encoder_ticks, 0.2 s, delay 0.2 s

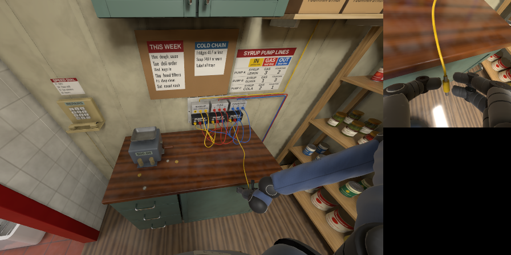R joints 74 65 -136 134 -31 -81 -118, 445 -433 870, 51 -35 -79, -39 -91 14, 21, tips 0 -23 158, 15 21 160, -15 21 160. Torso joints 896. Base. Camera 138 -21 1721, 75 -10 -65, -13 -99 -1
2893,2784,506,3569,1698,1131,707,21,0,-23,158,15,21,160,-15,21,160,896,0,0,2048

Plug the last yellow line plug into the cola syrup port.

2885,2769,501,3551,1707,1131,713,21,0,-23,159,15,21,160,-15,21,160,905,0,0,2048
